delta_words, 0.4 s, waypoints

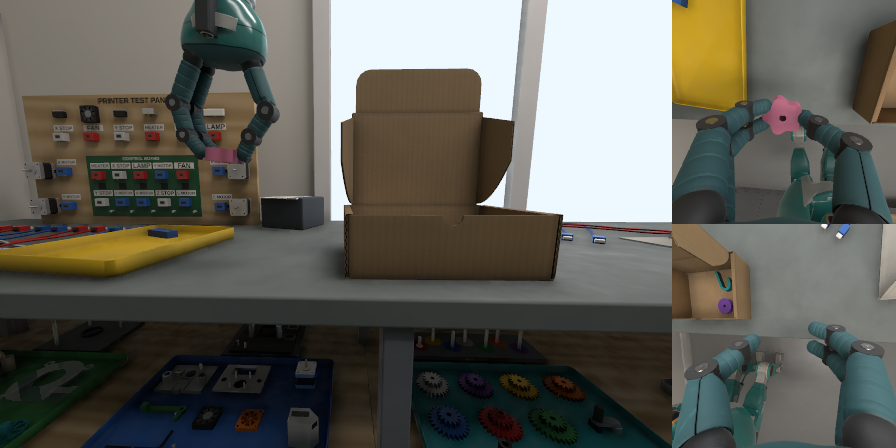R 365 -96 227, -18 92 34, 98 18 3, 53, tips 0 -36 146, 12 35 147, -12 34 146. L -130 -47 310, -9 99 7, 99 10 -11, 28, tips 0 23 145, 12 -21 146, -12 -24 146. Base. Head 2 8. Camera 897, 0 14 99, 100 0 0

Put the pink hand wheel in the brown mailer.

R down 1 open 1t500500500i500500500m500500500 L right 146 down 14 near 29 tipnear 1 cw 6 tipleft 3 close 14t500490497i500507498m500510497 B500500500 E500500
